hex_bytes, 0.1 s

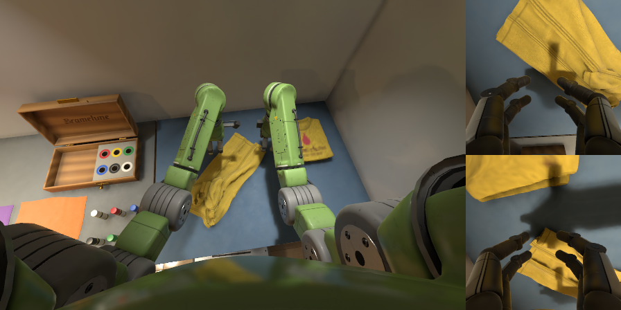R 138 697 416, 0 100 0, -3 0 -100, 42, tips 18 -29 147, 18 29 147, -18 29 147, -18 -29 147. L -66 684 394, -1 100 -1, 5 -1 -100, 42, tips 18 29 147, 18 -29 147, -18 -29 146, -18 29 147. Base. Head -6 63. Camera 783, 0 89 45, 100 0 0

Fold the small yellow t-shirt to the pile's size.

80180D8177F27F28C0AC280080080080080080080080080080080080085177A81F7F57F78D9AB8800800800800800800800800800800800800800800800800800
